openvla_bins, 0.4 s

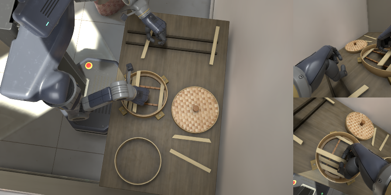R -46 -27 1434, -26 -4 97, 95 19 26, 4, tips 18 32 107, 18 60 109, 7 43 68, -10 41 61, -21 40 55. L 47 -243 1413, 13 67 73, -81 -35 47, 8, tips 18 -30 106, 18 -64 108, 6 -43 74, -10 -40 66, -21 -39 60. Base. Camera 1463, -1 -22 -98

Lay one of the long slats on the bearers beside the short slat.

128 132 143 130 130 129 2 128 128 128 128 128 128 128 128 128 128 128 128 128 128 128 128 128 128 128 128 128 21 128 128 128 128 128 128 128 128 128 128 128 128 128 128 128 128 128 128
